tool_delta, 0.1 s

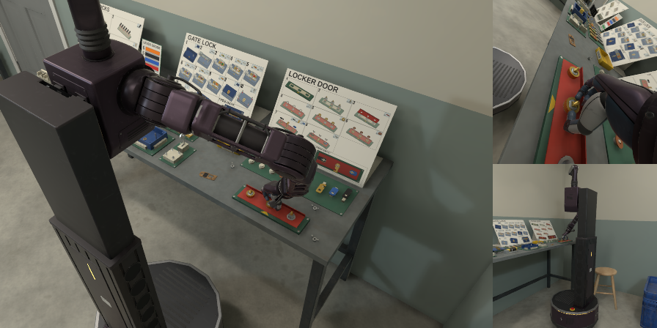R 83 982 854, 0 100 0, -54 0 84, 13, tips 13 21 90, 14 57 91, 6 37 58, -8 35 51, -18 33 47. Base. Camera 1803, 0 68 73, 100 0 0

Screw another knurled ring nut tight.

R501501500500500555487t502506498i501495499m500500500r500500500l500501499 B500500500
